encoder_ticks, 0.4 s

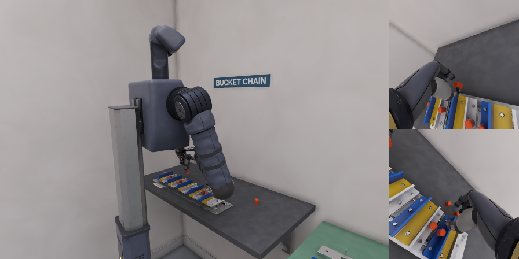R joints 17 9 -71 102 -12 -76 55, 361 88 87, 2 0 -100, 94 34 2, 20, tips 15 22 125, 16 69 125, 6 43 74, -10 41 66, -21 39 60. L joints -13 54 -30 122 -5 -81 97, 350 354 94, 2 3 -100, -70 -71 -3, 5, tips 16 -33 124, 17 -60 126, 7 -45 62, -10 -42 56, -22 -42 51. Torso joints 913. Base. Camera -323 -889 617, 50 85 -18, 86 -51 -2
2236,2146,1238,3209,1907,1178,2672,20,15,22,125,16,69,125,6,43,74,-10,41,66,-21,39,60,1895,2663,1702,3440,1996,1127,3151,5,16,-33,124,17,-60,126,7,-45,62,-10,-42,56,-22,-42,51,913,0,0,2048

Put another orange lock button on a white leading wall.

2360,2258,1242,3160,2171,1397,2448,17,15,25,124,15,69,125,6,43,74,-10,41,66,-22,39,60,1614,2975,1702,3489,1785,1476,3312,0,18,-49,119,19,-45,120,7,-45,63,-10,-42,56,-22,-42,51,914,0,0,2048
